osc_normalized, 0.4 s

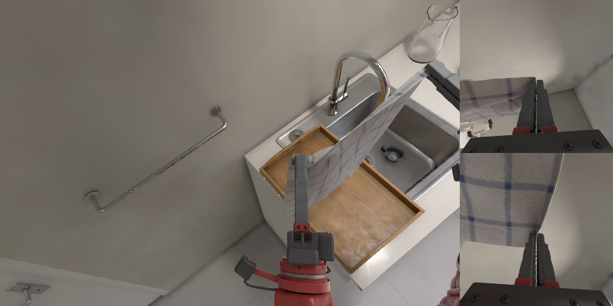R 478 -426 1534, 98 -10 18, -18 6 98, 2. L 486 -153 1535, 73 -62 27, -20 19 96, 2. Camera 339 -16 1924, 51 -14 -85, -56 -81 -20

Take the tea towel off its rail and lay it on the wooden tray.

[-0.138, -0.175, -0.307, 0.043, 0.267, -0.157, 1.00, -0.056, -0.178, -0.313, 0.106, 0.165, -0.175, 1.00]
